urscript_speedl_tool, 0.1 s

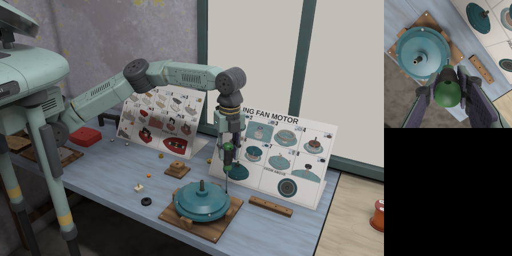R 107 567 888, 0 100 0, 95 0 31, 31. Base. Camera 1569, -1 47 88, 100 2 0

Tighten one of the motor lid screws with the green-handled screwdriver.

speedl(in_tool([0.000, 0.000, 0.000, 0.00, 0.00, 1.96]), a=5)
rq_move(208)
set_base([0.000, 0.000, 0.00])
